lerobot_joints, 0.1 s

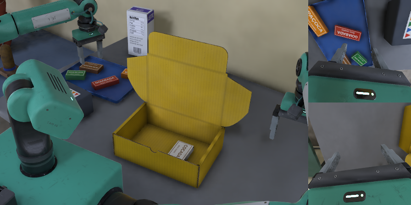R joints -3 122 20 100 125 -98 19, 453 -481 216, 0 0 -100, 0 100 0, 110. L joints 125 42 -116 77 -64 94 -84, 658 324 145, -1 -2 -100, -91 42 0, 67. Torso joints 570. Base. Camera -353 -522 838, 72 40 -57, 49 -87 0
{"right_j1.pos": -2.8, "right_j2.pos": 122.0, "right_j3.pos": 19.8, "right_j4.pos": 100.2, "right_j5.pos": 124.7, "right_j6.pos": -98.2, "right_j7.pos": 19.3, "right_grip.pos": 100, "left_j1.pos": 125.1, "left_j2.pos": 41.5, "left_j3.pos": -115.8, "left_j4.pos": 77.4, "left_j5.pos": -64.0, "left_j6.pos": 94.3, "left_j7.pos": -83.5, "left_grip.pos": 60, "t1.pos": 570.1, "forward.pos": 0.0, "left.pos": 0.0, "turn_left.pos": 0.0}

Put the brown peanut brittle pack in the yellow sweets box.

{"right_j1.pos": -2.8, "right_j2.pos": 122.0, "right_j3.pos": 19.8, "right_j4.pos": 100.2, "right_j5.pos": 124.7, "right_j6.pos": -98.2, "right_j7.pos": 19.2, "right_grip.pos": 100, "left_j1.pos": 121.2, "left_j2.pos": 36.8, "left_j3.pos": -116.5, "left_j4.pos": 62.0, "left_j5.pos": -65.2, "left_j6.pos": 95.2, "left_j7.pos": -82.6, "left_grip.pos": 60, "t1.pos": 570.0, "forward.pos": 0.1, "left.pos": -0.1, "turn_left.pos": 0.0}
